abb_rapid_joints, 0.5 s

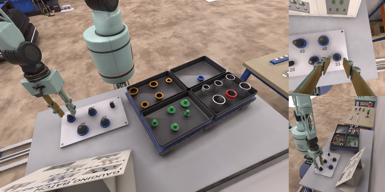R joints 136 46 140 -16 -12 -14, -334 -383 82, -3 -11 -99, -97 26 0, 56. Torso joints 223. Base. Camera -26 -916 666, 16 62 -77, 94 -33 -7
MoveAbsJ [135.7,46.0,139.7,-16.5,-11.6,-14.4], vmax, fine, tool0;
g_MoveTo 55.8;
Set_torso [223.3];
Set_base [0.0,0.0,0.0];

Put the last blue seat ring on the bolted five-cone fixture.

MoveAbsJ [135.6,38.6,140.0,-39.9,-5.1,9.2], vmax, fine, tool0;
Set_base [0.1,-0.1,0.0];
